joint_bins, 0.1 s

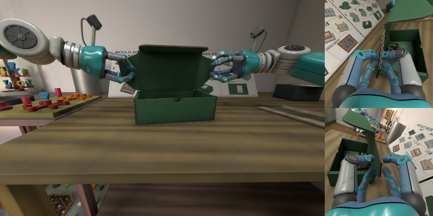R joints 47 45 -19 81 -53 64 -129, 562 -170 147, 15 98 -9, 89 -18 -41, 28, tips 0 -22 121, 20 0 121, 0 20 121, -19 0 121. L joints 68 67 -64 113 -83 11 -69, 527 94 135, 46 -86 -24, -69 -51 52, 4, tips 0 10 118, 6 0 117, 0 -8 119, -9 0 119. Torso joints 389. Base. Head 0 17. Camera 171 0 126, 96 0 -30, 0 -100 0

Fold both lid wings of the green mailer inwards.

128 128 128 128 128 128 128 53 128 128 128 126 128 128 128 126 128 130 128 128 115 130 138 133 100 122 143 0 128 132 131 133 128 133 128 123 133 122 128 134 128 128 128 128 128 128
